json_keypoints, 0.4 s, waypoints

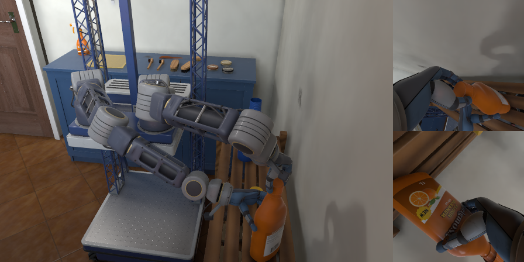R 644 564 128, 67 71 -21, -73 68 0, 81, tips 13 -11 103, 18 90 104, 3 90 105, -11 90 102. L 652 570 257, 0 0 -100, 76 -65 0, 33, tips 12 -17 104, 17 -61 106, 4 -62 105, -11 -56 102. Camera 1254 464 768, -84 -13 -52, -16 99 0
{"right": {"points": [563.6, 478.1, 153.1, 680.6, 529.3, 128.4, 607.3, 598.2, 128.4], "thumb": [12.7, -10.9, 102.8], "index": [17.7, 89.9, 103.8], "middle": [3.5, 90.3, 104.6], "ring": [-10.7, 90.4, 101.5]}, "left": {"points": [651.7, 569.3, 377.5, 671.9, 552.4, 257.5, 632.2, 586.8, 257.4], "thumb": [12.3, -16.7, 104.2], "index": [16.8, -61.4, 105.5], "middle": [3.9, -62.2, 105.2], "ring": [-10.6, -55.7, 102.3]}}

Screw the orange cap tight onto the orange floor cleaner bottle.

{"right": {"points": [564.3, 477.9, 152.3, 678.9, 531.2, 127.5, 610.6, 595.5, 127.6], "thumb": [11.8, 24.1, 103.8], "index": [17.5, 63.7, 108.2], "middle": [4.2, 73.3, 105.6], "ring": [-9.7, 79.8, 103.3]}, "left": {"points": [651.3, 569.8, 367.5, 665.8, 557.9, 247.5, 637.6, 582.3, 247.5], "thumb": [14.0, -36.6, 99.2], "index": [16.1, -48.8, 103.2], "middle": [4.3, -54.2, 102.4], "ring": [-10.6, -55.6, 102.3]}}
